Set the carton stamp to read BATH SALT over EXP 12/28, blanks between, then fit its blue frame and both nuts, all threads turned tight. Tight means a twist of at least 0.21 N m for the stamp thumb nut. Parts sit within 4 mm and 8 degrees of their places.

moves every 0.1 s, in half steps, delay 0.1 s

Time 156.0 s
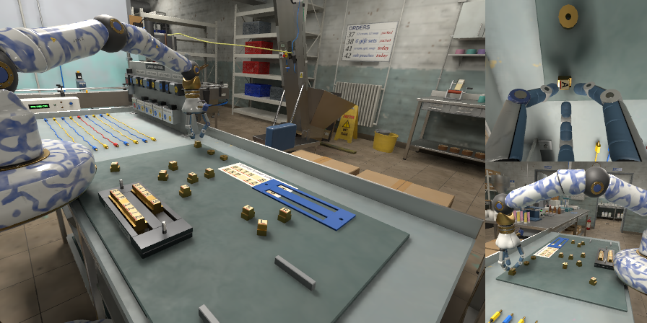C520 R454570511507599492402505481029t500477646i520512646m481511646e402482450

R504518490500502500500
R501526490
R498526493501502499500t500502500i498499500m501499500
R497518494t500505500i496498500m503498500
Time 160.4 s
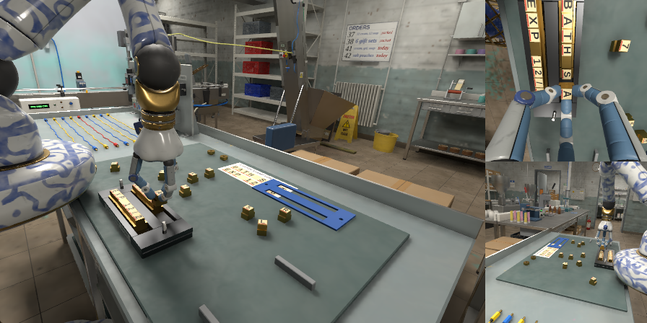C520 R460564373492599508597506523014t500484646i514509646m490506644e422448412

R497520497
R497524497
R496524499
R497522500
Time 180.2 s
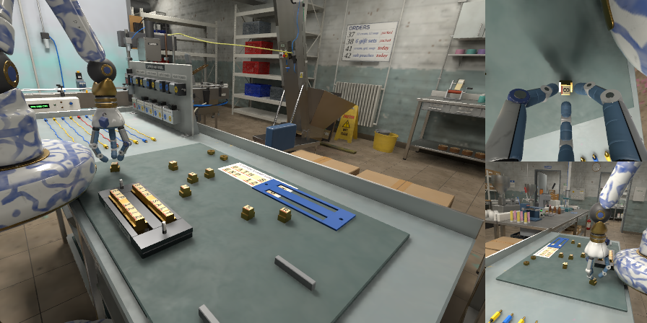C520 R402571441504599490402505518029t500478646i520512647m481511646e370436418

R497526503t500502501i497498500m502499501
R499520499t500504501i495497500m504498501
R499510499t500504500m504498500
R497504497t500506500i495497500m505497500
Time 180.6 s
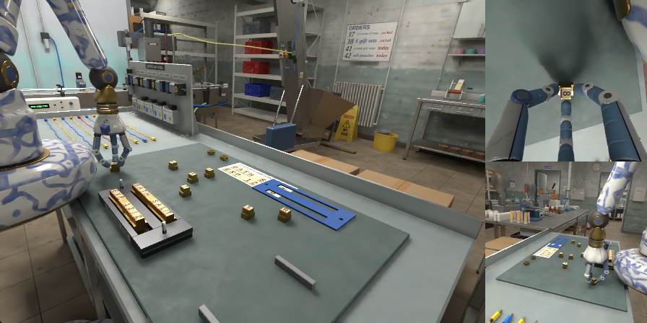C520 R402575441503599490402505518022t500481647i517510647m484510647e371438422

Rt500503499i497498499m503498499
Rt500505497i493496496m507496496
Rt500508496i490494494m509494494
R497498500t500509496i490493494m509495495
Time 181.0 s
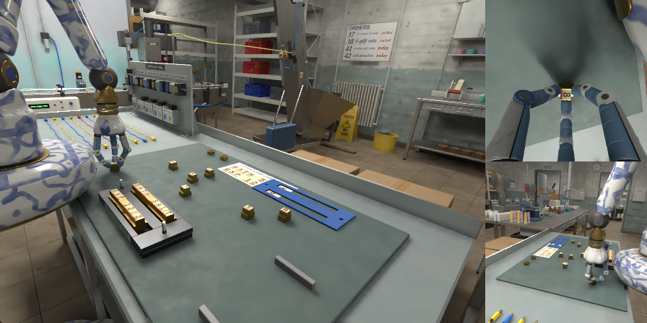C520 R402576441503599490402505518016t500483646i514509646m488507645e372438422

R497484500t500507497i493494496m505497497
R499464499500502500500t500505498i495495497m503499499
R506442494503508500500i495494497e494480469
R517432488503520500500e497478460
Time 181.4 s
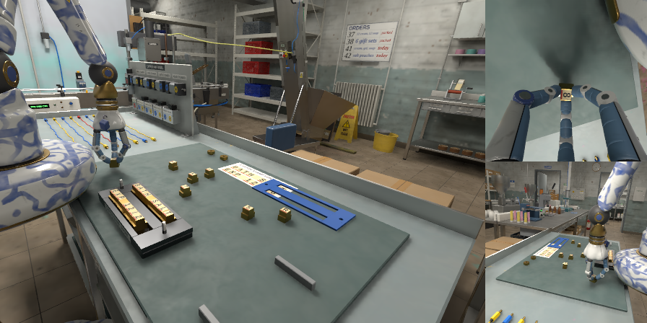C520 R403569441503600491402505520015t500483646i514509646m488507645e370435416

R538448478503540497500t500507497i493493496m505497497
R560472467504560496500m506496497
R583490449506578497500t500508496i492492495m507496496
R597496432506588497500
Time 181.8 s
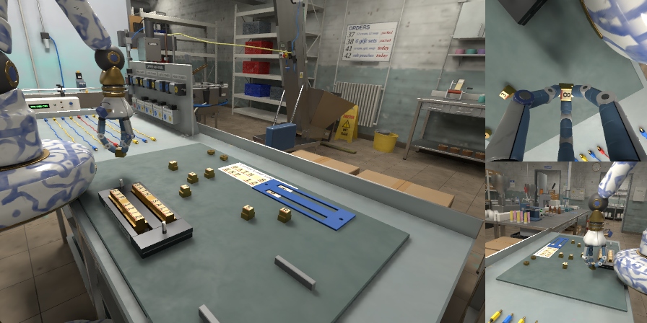C520 R415562435501600493418504557015t500483646i514509646m489506645e374431409

R601498414506594497500m506497497e563516533
R598500397506594497500e568520533
R589500383504594499500e575522526
R580500372503594500500e582524522
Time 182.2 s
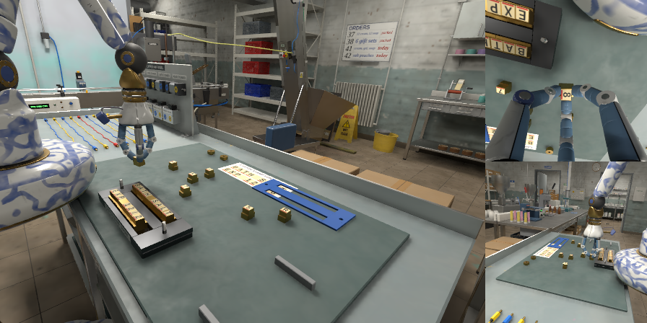C520 R435562415498600498472501596015t500483646i514509646m489507644e386432409

R562500365501594501500e582528519
R548500362503596503500e585530516
R532500367501594504500e584534514
R521502372500594506500e585538513
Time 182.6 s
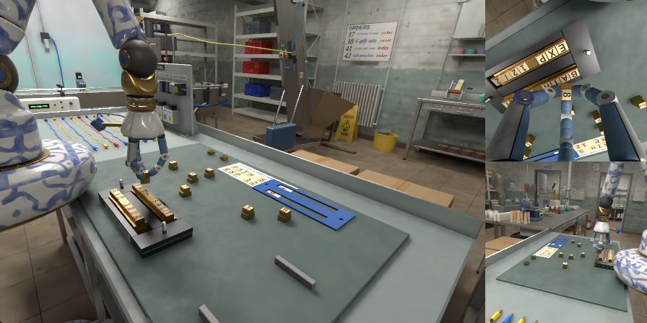C520 R447562388495600503539499592015t500483646i514509646m489507644e402435408

R514506382499594507500e588546513
R516510392499592507500i492491495e594554513
R527510403499584507500
R537510419499572507500
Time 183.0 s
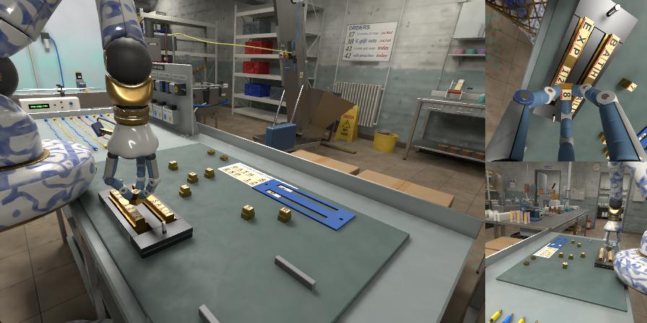C520 R451563366493599507587503549015t500483646i514508646m489507644e420443406

R532508442497552506500
R521506462497532503500
R508502483499516501500
R501502493
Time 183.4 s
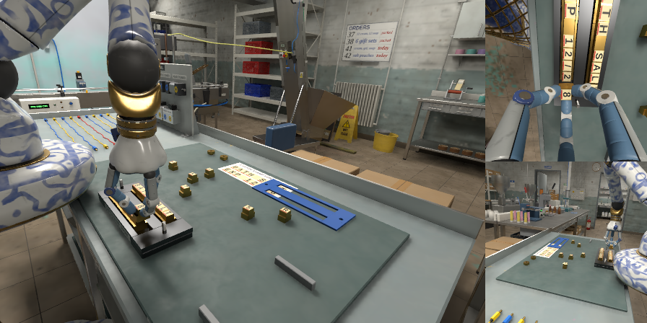C520 R456564357491599509597506523015t500483646i515508646m490507644e429449404

Rm504496498
hold
hold
R499508499501500499500
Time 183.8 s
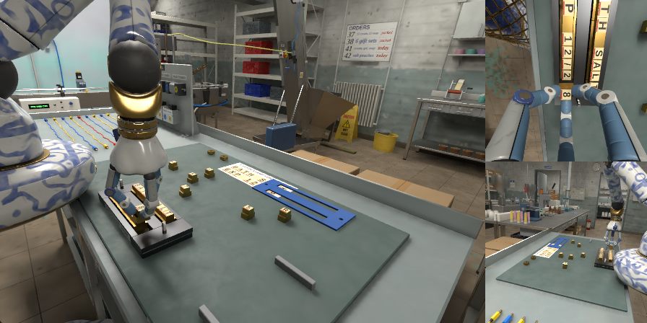C520 R456564357491599508597507523015t500483646i514508646m489506645e429449404

R499516499503502500500
R497522497503502500500e523528511
R499524499
R497518497
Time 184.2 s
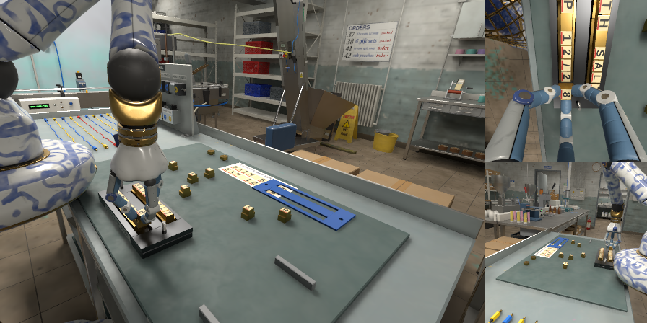C520 R457568357491599510597506522015t500483646i514508646m489506645e432451403

R497512497
R497512497
R499516499
R500514497
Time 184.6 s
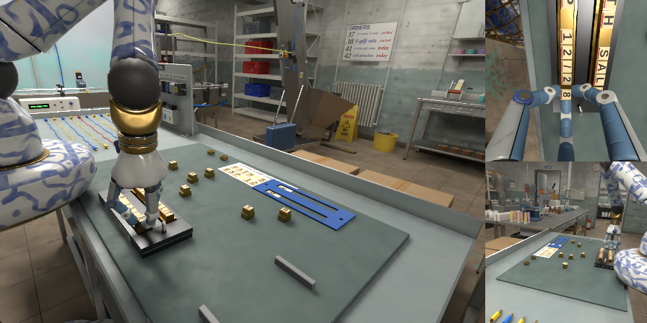C520 R457571357492599510597506522015t500483646i514508646m489506645e434453402

R499512499
R497508497
Rt500507497i494493496m503498498
Rt500502499i498498499m501499500
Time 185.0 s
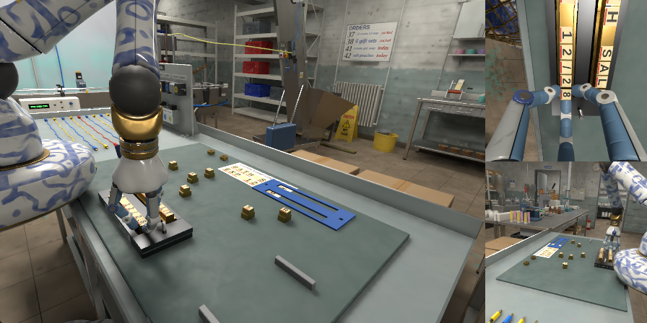C520 R457572357492599510597506522015t500483646i515508646m489506645e435453402

Rt500499500i501500500m499500500
R499500499t500499500i501501500m499501500
Rt500498500i501501500m498501500
Rt500498500i502501500m497501500
Rt500497500i503501500m497502500
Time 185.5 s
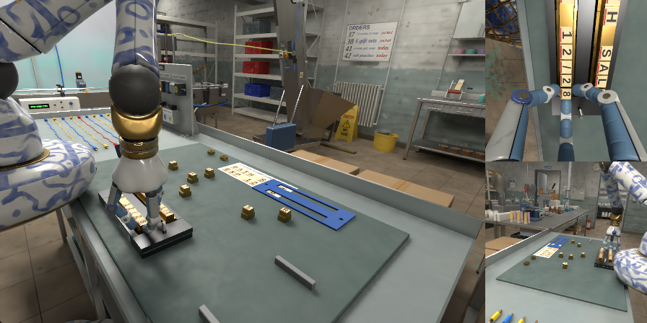C520 R457572357492599510597506522020t500480646i517510646m487507645e434453402

Rt500498500m496503501
Ri502501500m495503501
Rt500499500
R497504497i501501500m497502501
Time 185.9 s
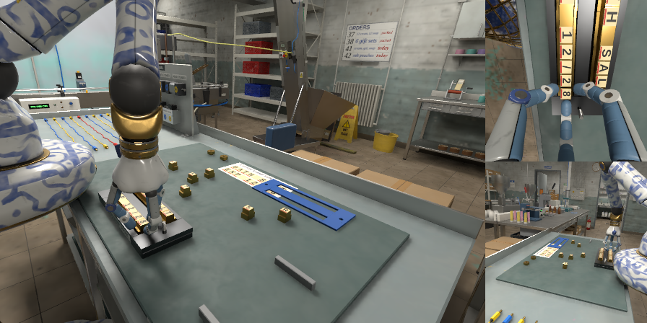C520 R457572357492599510597506522027t500478646i519511646m482510646e434453402

Rm498501501
hold
hold
R499490499
R499478499m498501500
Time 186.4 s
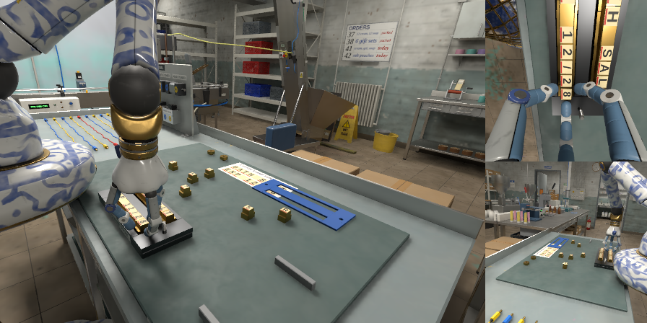C520 R457572357492599510597506522029t500477646i520511646m481511646e434453402

R497466497m499500500
R497464497
R499472499
R499484499e497508520
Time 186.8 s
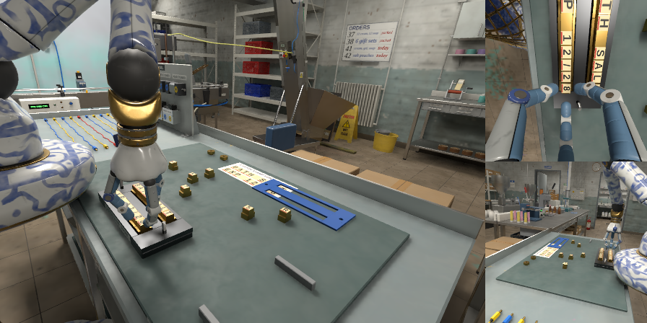C520 R456565357492599510597506522030t500477646i520511646m480511646e429449403

Re504514518
hold
R497502497
hold
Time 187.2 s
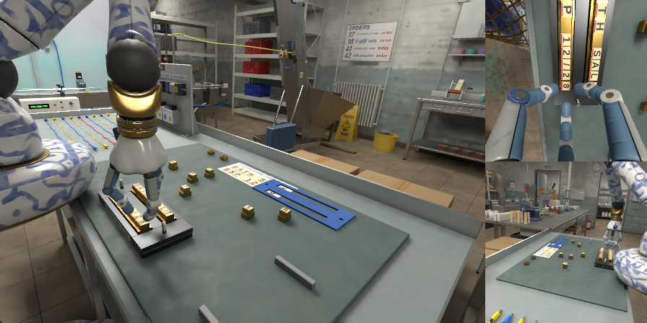C520 R457564357492599510597506522030t500477646i520511646m480511646e429449403

Rt500499500
Rt500491503i508504503m493504503
Rt500476505i524514505m477514505
Rt500458504i539523503m461523503
Rt500453498i542524497m458525497
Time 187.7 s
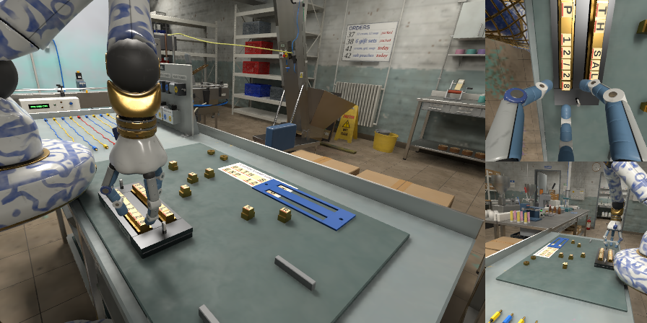C520 R457564357492599510597506522078t500453652i541524652m459523652e429449403

Ri530517495m470518495
Rt500481495m484509495
hold
Rt500496499
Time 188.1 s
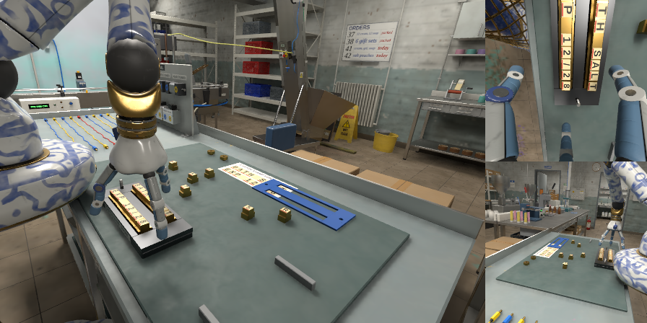C520 R457564357492599510597506522142t500418647i570540647m430541647e429449403

Rt500499500
R497500497t500506500i498499500m502499500
R499492499t500513500i493496500m508496500
R503486500500498500500i491495499m511494500
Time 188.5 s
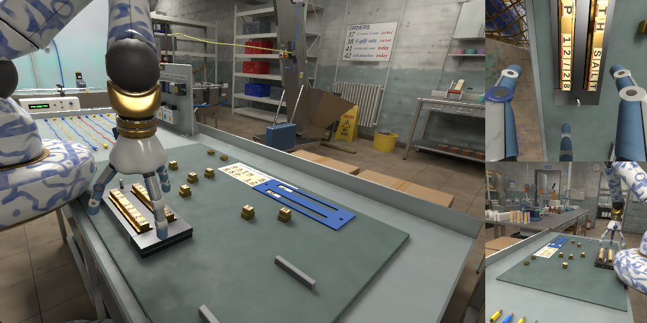C520 R456563357492599510597506522139t500424647i568539647m432539647e429448403

R516488510501488499500t500509499i491495499m510494499
R533496521501474496500t500506500i491495500m510494500
R558500535500454492500t500506500i490494500m510494500e502520530
R580502550498438490500t500505500i490494500m511494500
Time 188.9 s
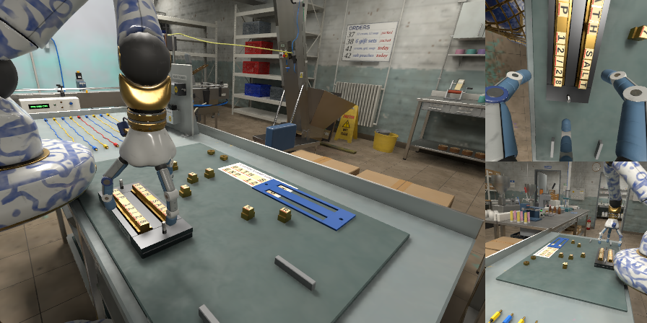C520 R464561362493599509592503540112t500434647i556532647m446531647e427448405

R594502561497428489500t500506500i490495500m510494500
R603500567497422489500t500507500i490494500m510494500
R604500568497420489500t500508500i490494500m511494499e524540529
R606500569496420487500t500508500i490494498m510494496e530548529
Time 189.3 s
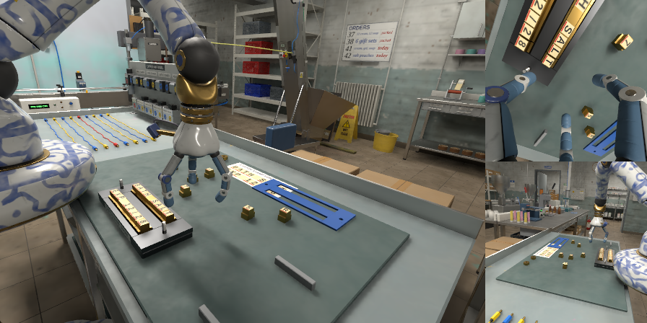C520 R485561375496600504558499582088t500443647i543525647m458524646e429452409

R606502569494420489500t500509500i490494493m510494491e536552524
R607502568494418492500t500509500i490494489m511493487e541558518
R606502566493418493500t500509499i489494488m509495490e547566512
R606502569493418493500t500511493i496498494m504498494e550574509
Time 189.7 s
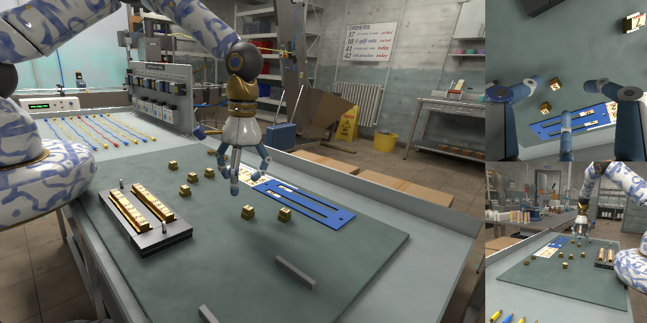C520 R507561390501600498503502600059t500454647i530517636m472516634e435460411

R606500569490418493500t500512489i496498496m502499498
R603500567489420494500t500512488m501500500
R593502560490428496500t500508496i498499498m503498500
R577502550491438497500t500501503i495497497m505497498
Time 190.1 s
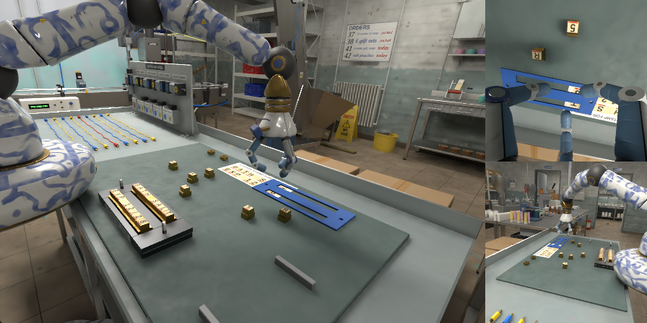C520 R528561404505600493449509586045t500469635i526515632m474515632e444473410

R554502533494456497500t500497502i500500501m499500500
R530502518497472497500t500501496i501500501m498501501
R509500506499486499500t500501497i499499500m501500500
R499500499t500500497i501501500m499501500
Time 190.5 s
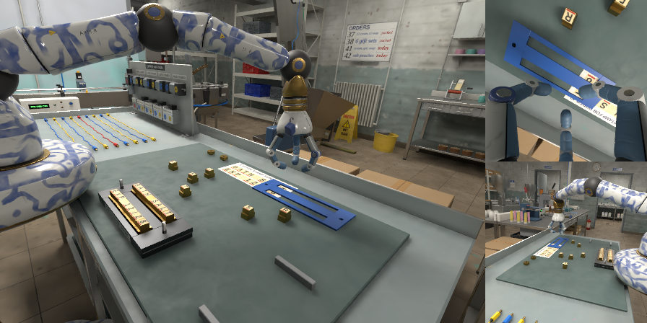C520 R537561410508599491431512572044t500468635i525514633m475514632e449481408

R494500497501500499500t500500499i499500500m501500500
Rt500502499i501501501m498501501
R493500496t500502499 B500499500
B500492500
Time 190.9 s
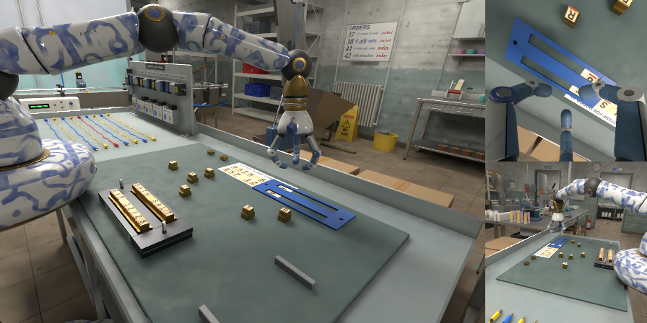C520 R537561410508599491431512571043t500469633i525515633m475515633e449482407

B499480500
B499471500
B499471500
B499481500
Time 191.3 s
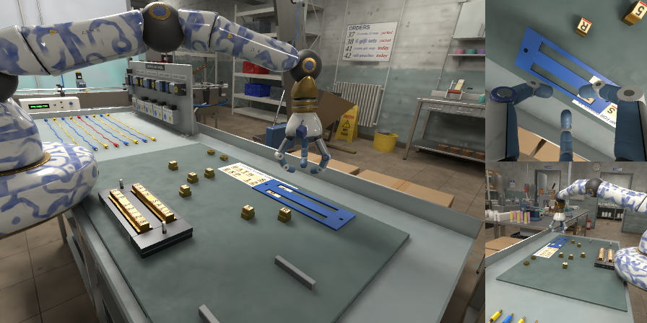C520 R544561402508599492431512571044t500470633i525515633m474515633e455482399

hold
hold
hold
hold
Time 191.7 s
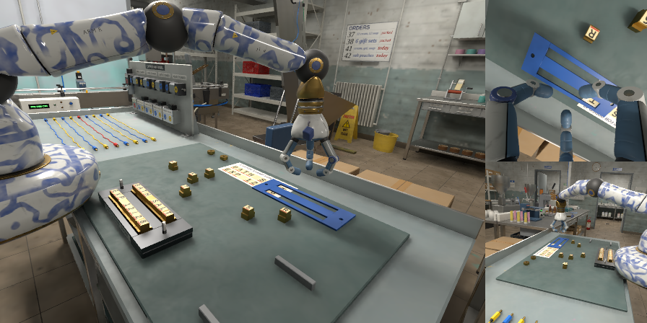C520 R544561401508599491431512571044t500470633i525515633m474515633e456482398

hold
hold
hold
R493506496
R493512496
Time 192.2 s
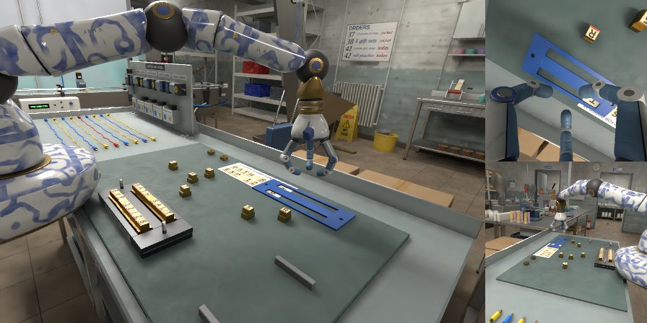C520 R544561401508599491431512571044t500470633i525515633m474515633e456482398

R491524497
R491536497
R491548497
R493554496500502497500
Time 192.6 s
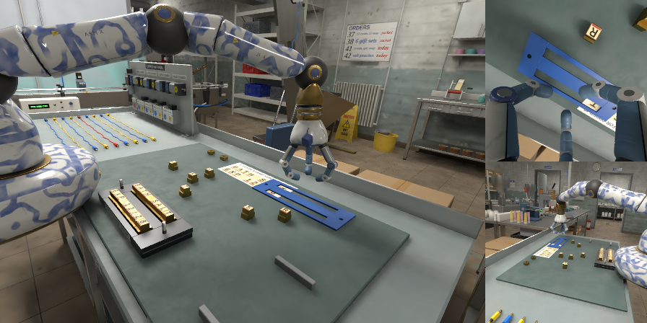C520 R544566401508599491431512571044t500470633i525515633m474515633e457484398

R493556496
R493552496
R493544496
R494532497
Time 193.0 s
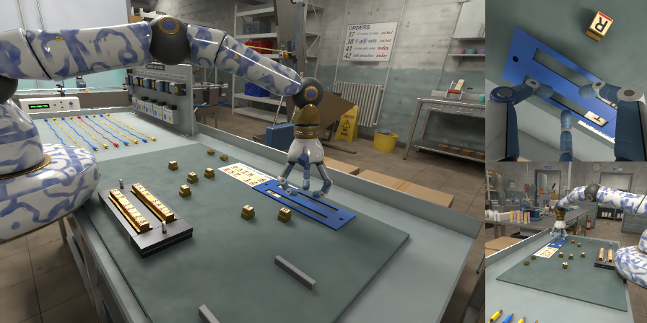C520 R544579401508599491432512572044t500470633i525515633m474515633e458490399

R494520497
R494512497
hold
hold
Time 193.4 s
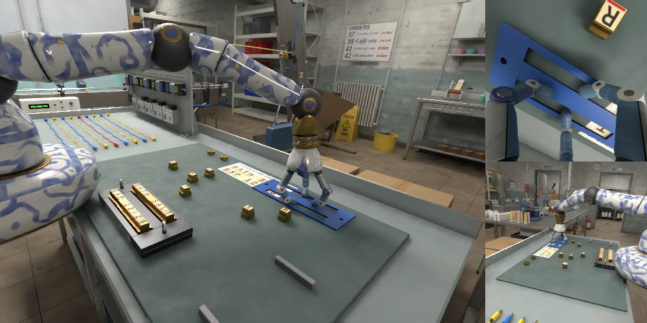C520 R544582401509599491432512572043t500470633i525515633m475515632e459491399

Rt500504500i497498500m502499501
Rt500506500i496497500m504498500
Ri496497500
Rt500504500i495497500m504498500
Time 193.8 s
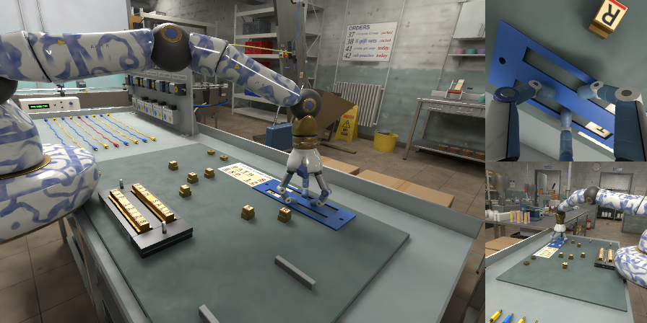C520 R544582401509599491432512572035t500475633i522512633m478513632e459492399

Rt500503500i500501500m504498500
Rt500503500m500501500
Rt500503500m500501500
Rt500499499i496499498m503499498
Rt500501498i493496497m506496497
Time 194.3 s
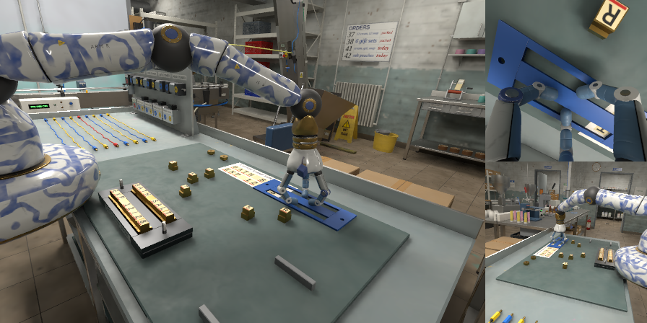C520 R544582401509599491432512572032t500479632i522513633m478513633e459492399

Rt500502498i491495496m509495496
Ri491496496
Rm509497496
hold
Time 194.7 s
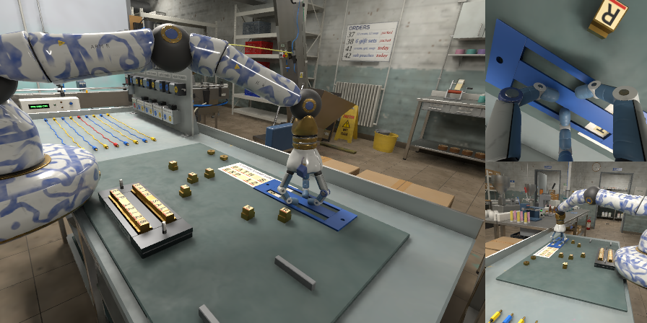C520 R544582401509599491432512572029t500480630i522510632m478510632e459492399

hold
hold
hold
R493500496
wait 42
R494498497
R494494497
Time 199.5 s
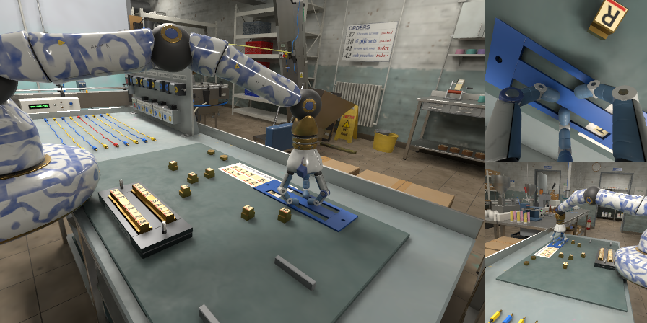C520 R544582401509599491432512572029t500481630i522509632m478509632e459492399

R493488496
R493482496
R494480497
R494478497
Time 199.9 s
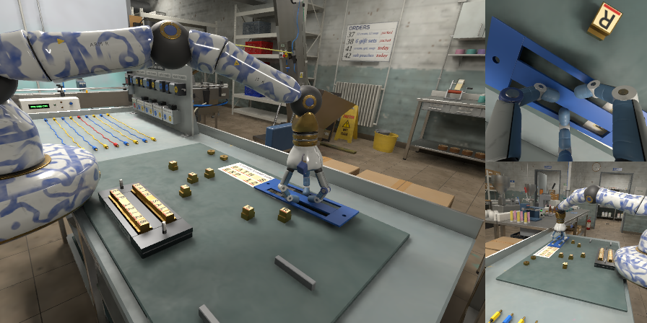C520 R544579401509599491432512572029t500481630i522509632m478509632e458490399

R493470496
R491460494
R486442495
R476430490e490480507
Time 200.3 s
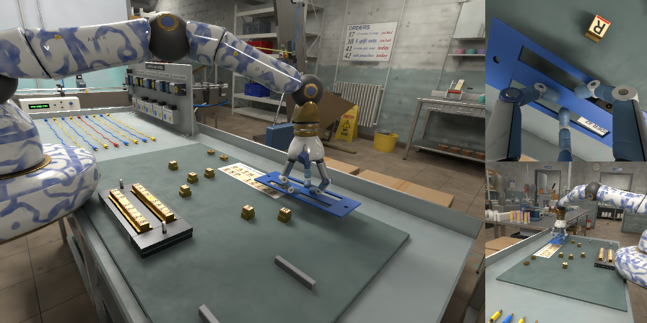C520 R544573400509599491432512572029t500481630i522509632m478509632e457486399

R453442482
R430468474
R408488463
R391496458
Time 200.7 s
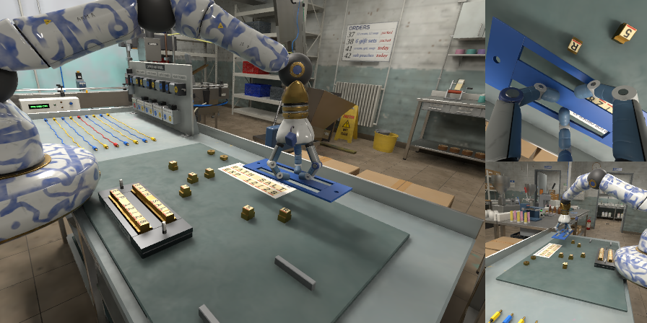C520 R531563396509599491431513572029t500481630i522509632m478509632e447467403

R382500455499502499500e448444516
R381502456e448452513
R383502456e453456505
R383500456e458458498
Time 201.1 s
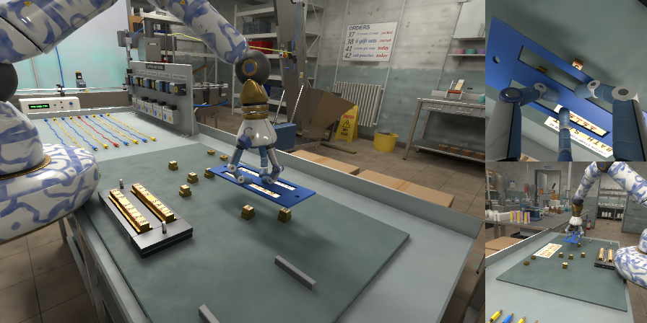C520 R507563387511599491432514572029t500481630i522509632m478509632e433451403

R382500455e457462492
R382502455499502501500e457464489
R382502455e460468486
R385502455
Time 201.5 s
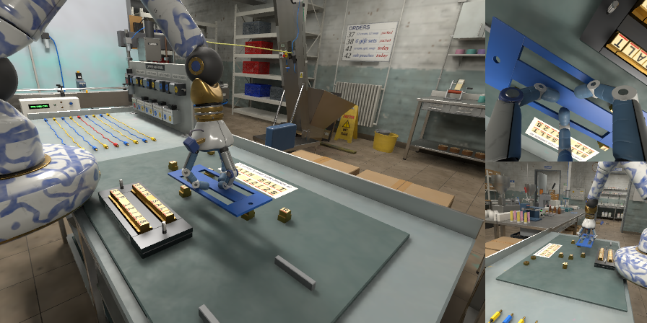C520 R483563378511599491433514572029t500481630i522509632m478509632e421439396

R393502460
R406502464
R433502474
R459502482
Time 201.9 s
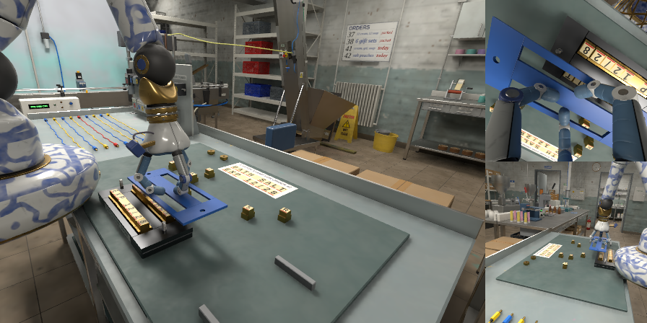C520 R464563371511599491433514572029t500481630i522509632m478509632e413432388

R481502490
hold
hold
hold
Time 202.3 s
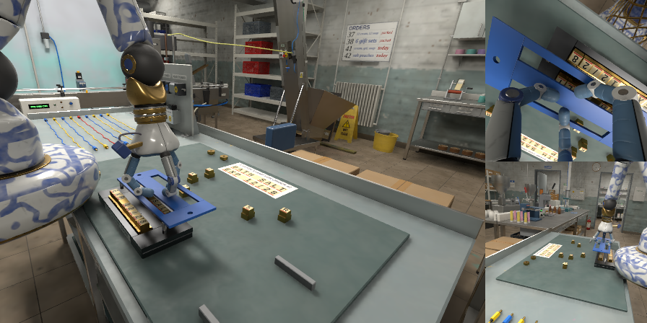C520 R462564371510599490433514573029t500481630i522509632m478509632e412432388

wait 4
R497500497
hold
hold
B499502500
B495508500
R497500497499500499500 B489517500
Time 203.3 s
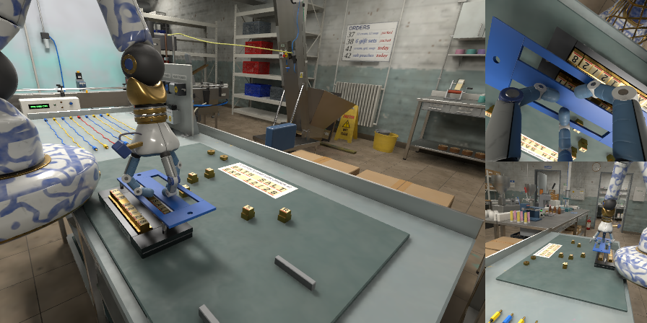C520 R462564371510599490433514573029t500481630i522509632m478509632e411432388

B485524500
B485525500
B488520500
B493511500
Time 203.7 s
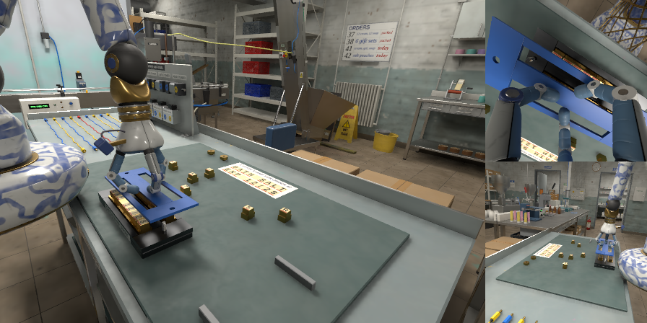C520 R452563374511599489433515572029t500481630i522509632m478509632e402432391

hold
hold
hold
hold
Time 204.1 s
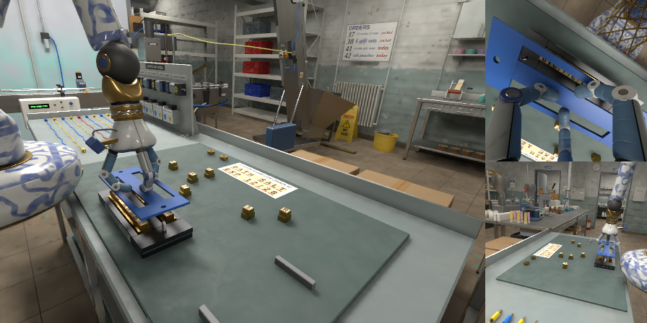C520 R450564375511599490433515572029t500481630i522509632m478509632e399432392

R496502499
hold
hold
hold
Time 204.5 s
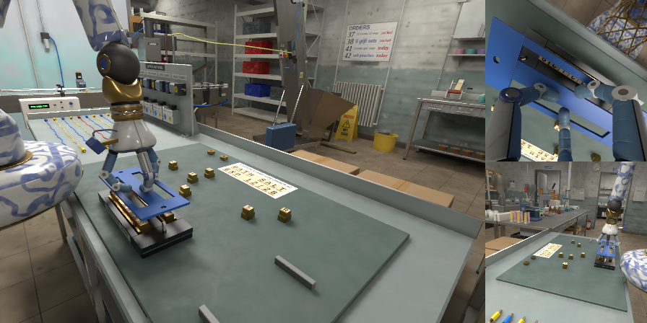C520 R449564375511599490433515572029t500481630i522509632m478509632e399432392

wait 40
R497504500501500501500
R496512501503500506500
R494522503504500507500
R494528503503500506500e545522508
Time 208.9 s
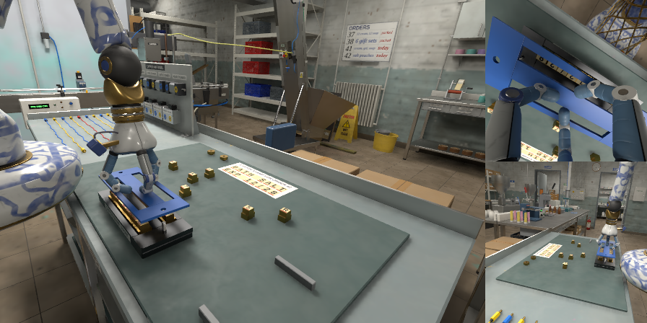C520 R449566376508599491432512573029t500481630i522509632m478509632e402433392

R494522500
R497514497501500501500
R497510497
R499512499e524516510
